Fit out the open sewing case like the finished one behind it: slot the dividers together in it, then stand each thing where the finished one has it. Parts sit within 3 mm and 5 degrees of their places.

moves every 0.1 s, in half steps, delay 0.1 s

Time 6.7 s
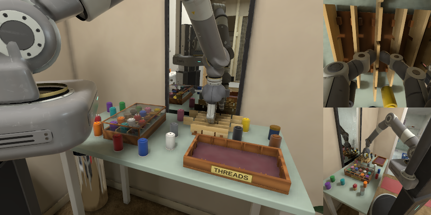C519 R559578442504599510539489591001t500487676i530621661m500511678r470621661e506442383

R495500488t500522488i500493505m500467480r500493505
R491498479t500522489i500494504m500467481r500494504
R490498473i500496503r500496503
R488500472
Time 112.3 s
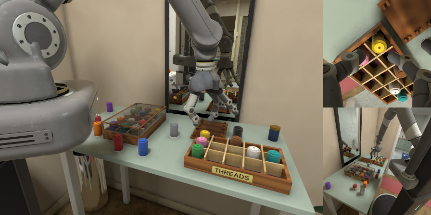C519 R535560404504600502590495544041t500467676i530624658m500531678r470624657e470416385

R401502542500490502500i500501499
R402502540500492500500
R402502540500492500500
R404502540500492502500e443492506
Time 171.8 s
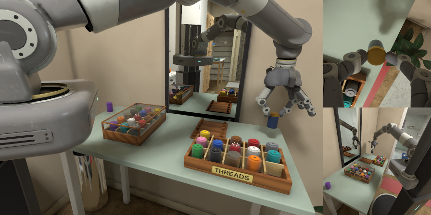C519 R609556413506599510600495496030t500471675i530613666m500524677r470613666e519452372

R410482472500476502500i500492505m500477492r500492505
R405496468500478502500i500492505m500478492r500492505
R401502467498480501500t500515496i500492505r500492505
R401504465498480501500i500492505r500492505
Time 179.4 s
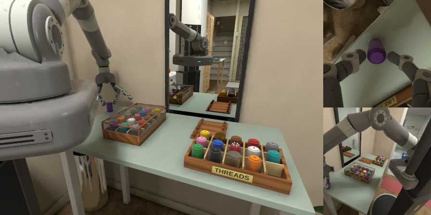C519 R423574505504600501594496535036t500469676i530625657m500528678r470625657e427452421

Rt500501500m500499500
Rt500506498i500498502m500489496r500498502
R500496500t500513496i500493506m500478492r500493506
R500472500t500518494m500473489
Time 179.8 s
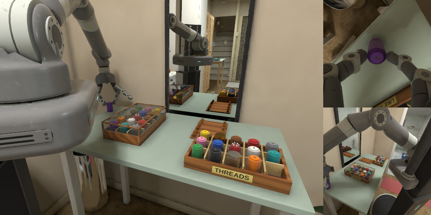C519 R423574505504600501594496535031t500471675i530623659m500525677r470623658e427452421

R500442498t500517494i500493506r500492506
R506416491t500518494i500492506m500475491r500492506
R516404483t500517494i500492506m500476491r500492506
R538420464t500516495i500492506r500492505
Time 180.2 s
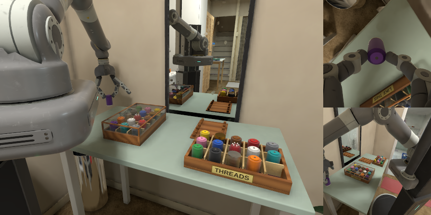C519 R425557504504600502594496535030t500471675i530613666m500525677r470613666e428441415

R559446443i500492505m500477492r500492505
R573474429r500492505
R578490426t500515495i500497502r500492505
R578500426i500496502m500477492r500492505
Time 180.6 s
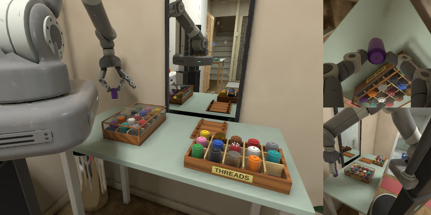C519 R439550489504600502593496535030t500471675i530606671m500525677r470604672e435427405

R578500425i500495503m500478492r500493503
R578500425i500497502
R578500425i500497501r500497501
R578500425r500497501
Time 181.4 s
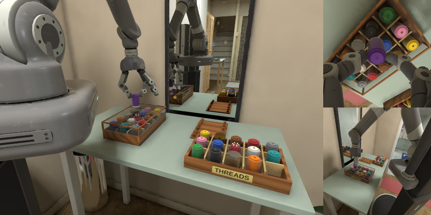C519 R474550456504600502593496535030t500471675i530599675m500525677r470595676e450412387

R578500425i500496502
R578500425m500479493
R578500427
R578500425
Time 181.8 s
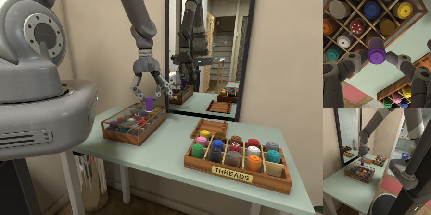C519 R493551438504600502593496535030t500471675i530595676m500525678r470595676e457409379

R578498425
R578500425
R578500427
R578500427
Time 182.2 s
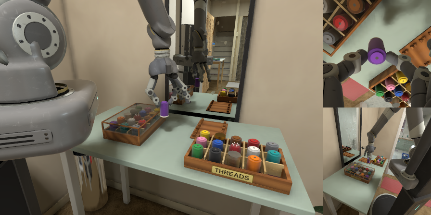C519 R509551423504600502593496535030t500471675i530595676m500525678r470595676e464407372

R576500426
R576500424
R578500427
R578500427t500513496m500480493
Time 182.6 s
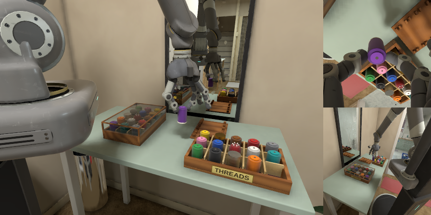C519 R526551407503600502593496535030t500471675i530595676m500525678r470595676e472407366

R578500425
R578500425
R578500425
R578500427499500498500
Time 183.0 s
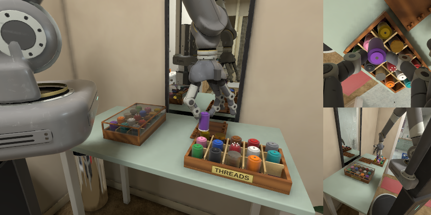C519 R543551390503600502593496535030t500471675i530595676m500525678r470595676e480409361

R578500427e537514484
R578500427e539518483
R578502427e543520478
R578500425e546522474
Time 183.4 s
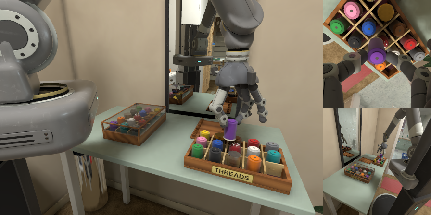C519 R563551372504600501593496535030t500471675i530595676m500525678r470595676e490412356

R576500424e546522474
R575500428e546526474
R573502431e543528476
R552512449
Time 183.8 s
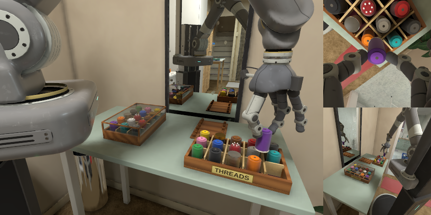C519 R577551358504600501593496535030t500471675i530595676m500525678r470595676e500418350

R528524472
R511522490
hold
R500500500
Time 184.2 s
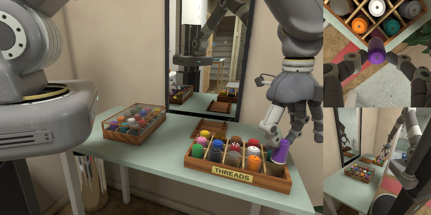C519 R581555354504600501593496535030t500471675i530595676m500525678r470595676e504421349

R500498500500500500500
hold
hold
R498522500
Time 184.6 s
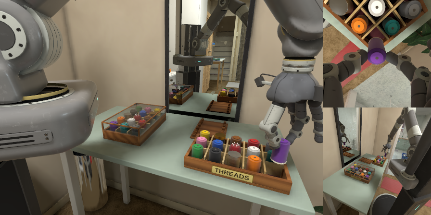C519 R581555354504600501593496535030t500471675i530595676m500525678r470595676e504421349

R498546500502500500500
R500562500
R500562500
R498550501
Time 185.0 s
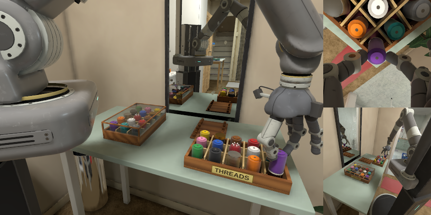C519 R581567354503600502593496535030t500471675i530595676m500525678r470595676e510427349

R500534500500500500500t500510497m500485495
R500518500t500503499m500495499
R500508500t500499500m500501500
Rt500498500m500502500
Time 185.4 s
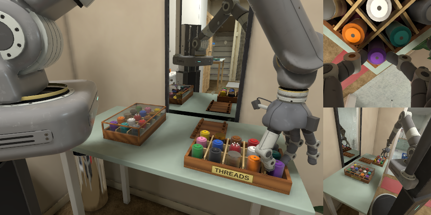C519 R581572354503600502593496535032t500471675i530595676m500526678r470595676e512430350

Rt500497500m500503500
Rt500496500m500504500
Rt500495500i500514492m500505500r500514493
Rt500497500i500522487r500517491
R500488500i500523486r500521488
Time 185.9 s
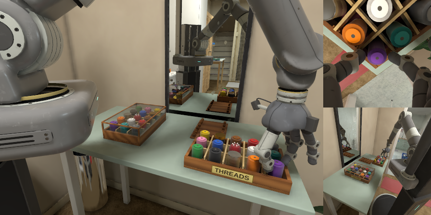C519 R581572354503600502593496535043t500466675i530605671m500532678r470604671e512430349

R500460500i500517488r500518488
R494432509500504500500t500493500i500510492m500507500r500513490
R486418525500510500500t500484500i500505495m500515500r500508493
R479418544500516500500t500477500i500505496m500523500
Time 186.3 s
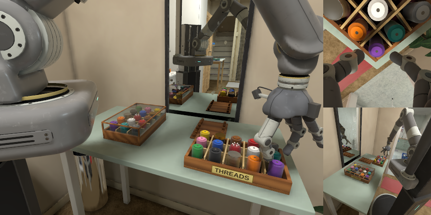C519 R580560356504600502595495532054t500461676i530620661m500538678r470622659e505423350

R471420559500520502500t500477500i500505496m500523500r500503498
R468422564498522501500t500483500
R467424566498522501500m500508500
R468424564500522502500i500501499
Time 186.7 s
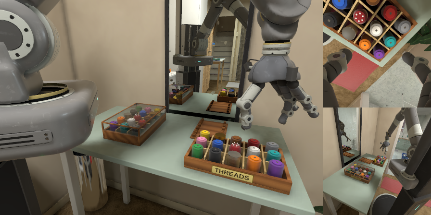C519 R572540372504600501599496514098t500438676i530625657m500560678r470625657e492414356

R470424565500522500500
R470426565500522500500
R468428562500522502500
R472436555500520502500
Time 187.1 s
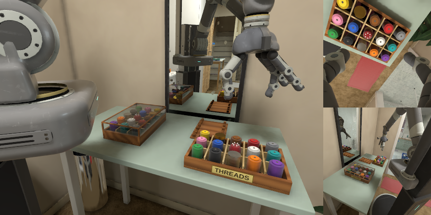C519 R566526384505600500600495499100t500437676i530625657m500561678r470625657e480408359

R479452542500514500500
R487470526500508500500
R495488511
hold
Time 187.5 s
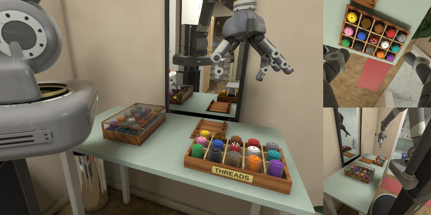C519 R563518390505600500599495491100t500437676i530625657m500561678r470625657e476406359

hold
hold
hold
hold
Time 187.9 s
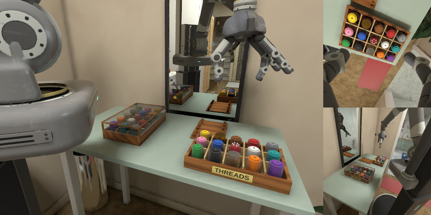C519 R563518390505600500600495491100t500437676i530625657m500561678r470625657e476406359

hold
hold
hold
hold
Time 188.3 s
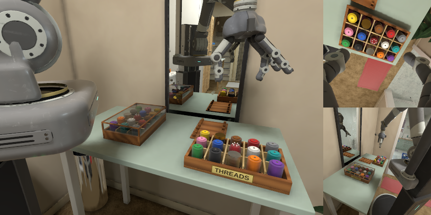C519 R563518390505600500600495491100t500437676i530625657m500561678r470625657e476406359

done
